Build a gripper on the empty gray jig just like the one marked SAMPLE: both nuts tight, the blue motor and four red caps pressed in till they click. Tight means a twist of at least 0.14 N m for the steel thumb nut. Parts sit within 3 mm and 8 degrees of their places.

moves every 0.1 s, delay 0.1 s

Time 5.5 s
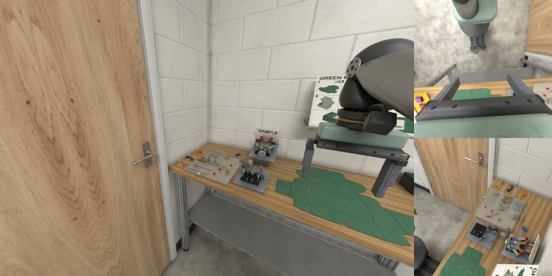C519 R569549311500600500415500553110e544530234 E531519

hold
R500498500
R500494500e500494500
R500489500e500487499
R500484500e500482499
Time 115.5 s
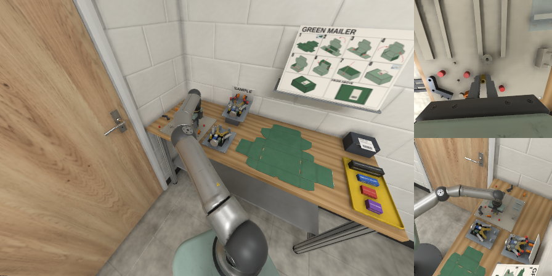C544 R481653437500600500548500588013e475593347 E479544

R500492499
R502484497
R512475489
R522471479
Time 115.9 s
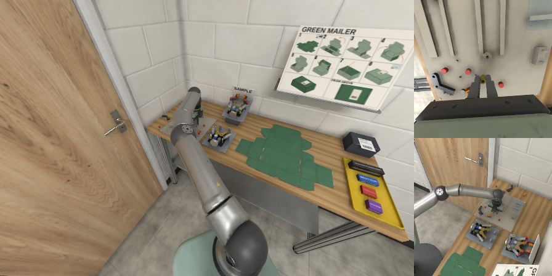C544 R483647434500600500548500588013e474588344 E479544

R531475470e484472477
R536483465500501499500e483475476
R539488462e487476477
R540491461e492476479
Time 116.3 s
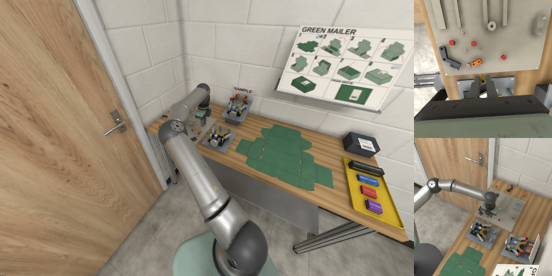C544 R498638420500600501549499587013e467576334 E479544

R540493461e495479482
R540493461e498480484
R539493463499501500500e501482487
R535495467e502484490
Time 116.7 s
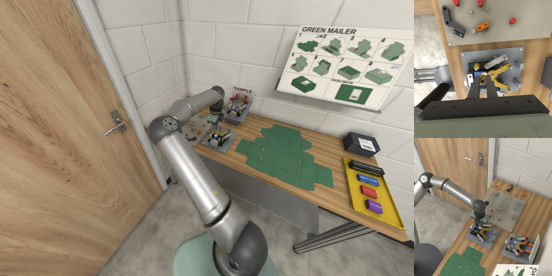C544 R515635403500600501549500587013e466567327 E479544

R525500476e502490494
R514504486e500497497
R506505495
R502503499
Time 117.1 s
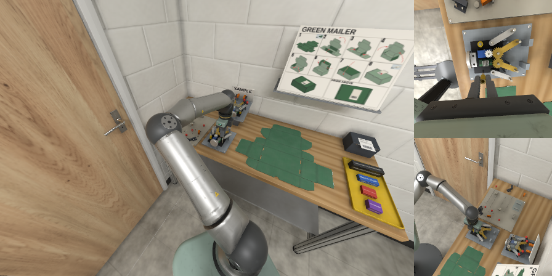C544 R522636395500600500550500587013e467564325 E479544

hold
hold
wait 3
R500502500
R500504500
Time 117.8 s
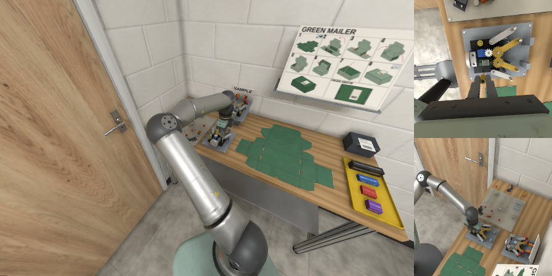C544 R522637395500600500550500587013e467564325 E479544

R500506500
R500508500
R500513500
R500519500
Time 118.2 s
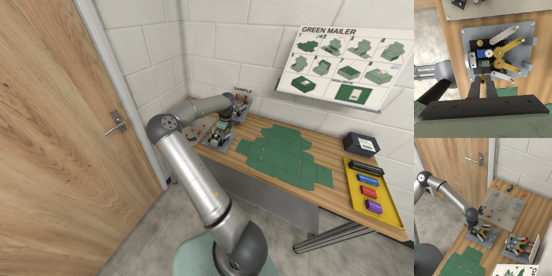C544 R522640395500600500550500587013e466566326 E479544

R500521500
R500519500
R500512500
hold
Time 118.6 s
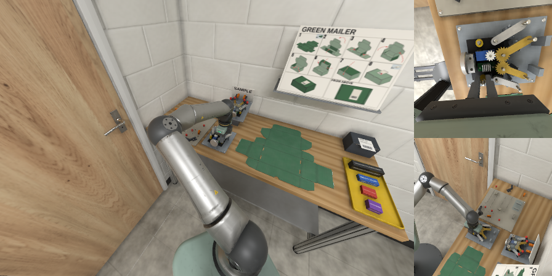C544 R522648395500600500550500587013e466568328 E479544

hold
R500501500500500500510
R500501500500500500504
hold
hold
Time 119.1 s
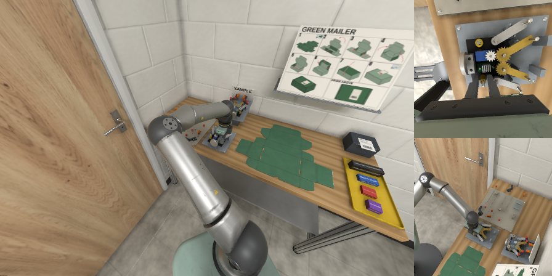C544 R522648395500600500550500587017e466568328 E479544

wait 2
R500492500
R499482501e500495496
R497468505501500502500e504489495
R494459512503500504540e510483495
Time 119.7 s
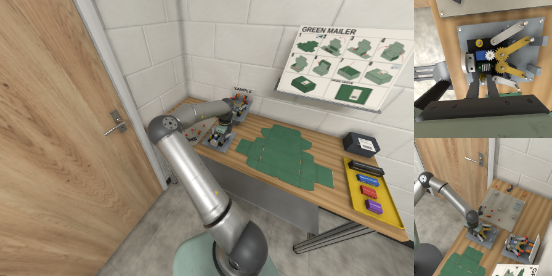C544 R521643396499600500550500587017e467566326 E479544

R488457524505500509540e518482500
R481462535507500513540e523485507
R477472544509500516516e526490513
R474480549510500519500e528496517
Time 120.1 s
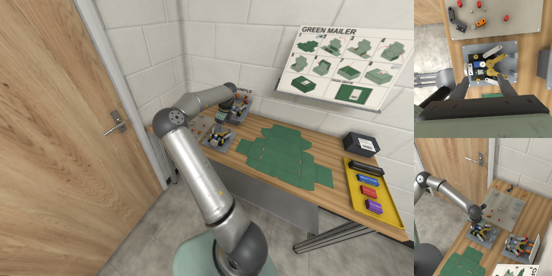C544 R515625408485598509550500587072e476560329 E479544

R472488552511500520500e528503521
R471493553512500521500e526508522
R471497553512500521500e525512524
R472500554512500521500e525517525
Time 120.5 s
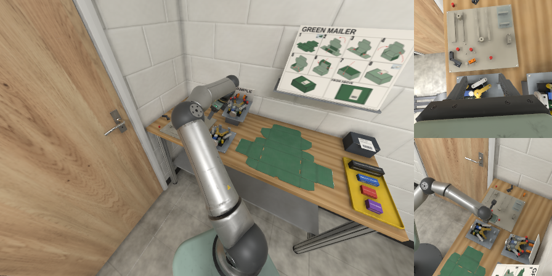C544 R504620431457587524550500587071e488563338 E479544

R471503553512500520500e524522525
R471506551511501519500e523527525
R471511549510501519500e522533525
R471517547510501518500e521539527
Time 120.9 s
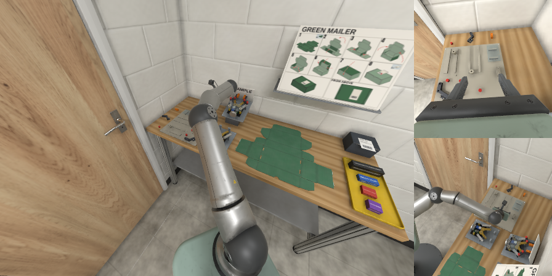C544 R491621453435567537549500587071e498574349 E479544

R472525543509501515500
R473531537507500512500
R478534527505500508500
R483534517503501504500
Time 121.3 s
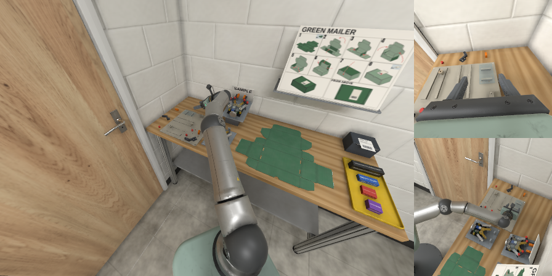C544 R480632471424548543549500587071e507594358 E479544

R488527509
R493519505
R496510503
R498505501
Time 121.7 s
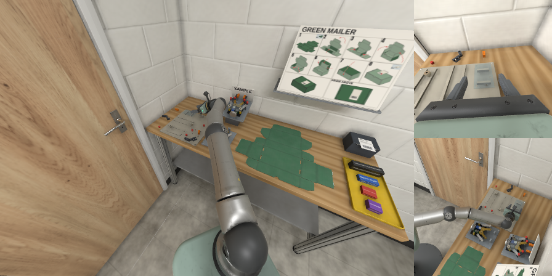C544 R475642474423546544550500587071e508602360 E479544

R500502500
hold
hold
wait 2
R499504501
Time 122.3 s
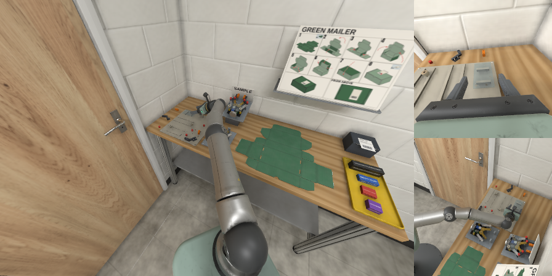C544 R475643475423546544550500587071e508602360 E479544

R497508501
R495514503
R493517504500500501500
R495515503
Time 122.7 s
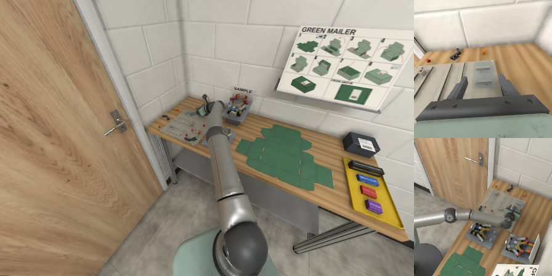C544 R473648476423545544550500587071e510607361 E479544

R497510502
R498504501
hold
hold
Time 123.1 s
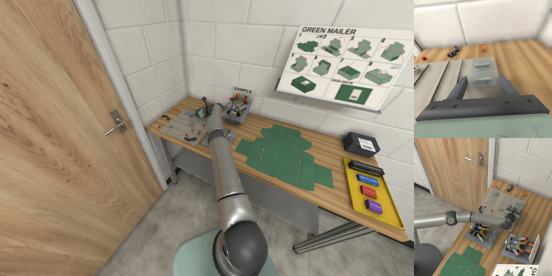C544 R472651476423545544550500587071e511610361 E479544

R499500500500500500460
R499500500500500500460
R500500500500500500460
R500500500500500500490
